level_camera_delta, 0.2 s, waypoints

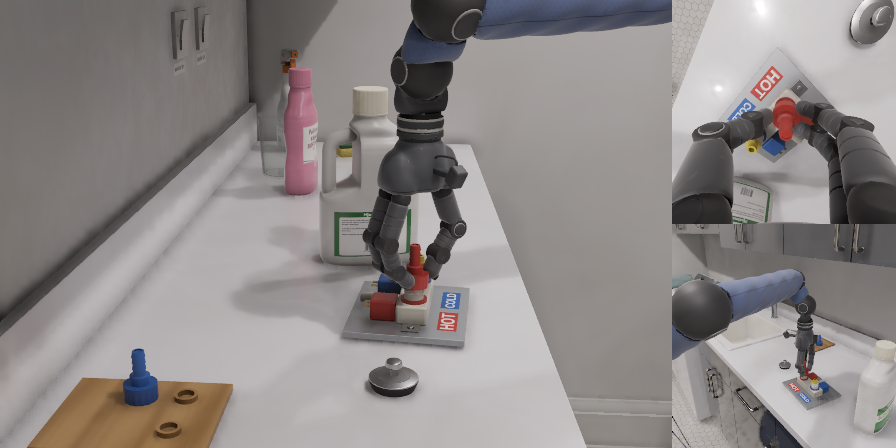R 107 383 1048, 0 100 1, -87 1 -49, 27, tips 0 -25 176, 15 24 178, -15 24 178. Base. Camera 469, 0 29 96, 100 0 0

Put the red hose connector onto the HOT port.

R501500499500548500486t500517494i500485495m500487495 B500500499
